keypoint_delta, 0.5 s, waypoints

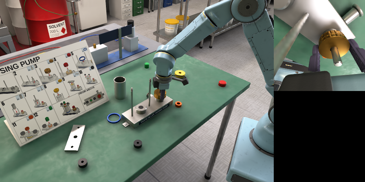R 113 622 805, 0 100 0, -14 0 99, 54. Base. Camera 693, 0 59 80, 100 0 0

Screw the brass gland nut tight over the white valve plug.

R472501514435500533565501459 B500500500
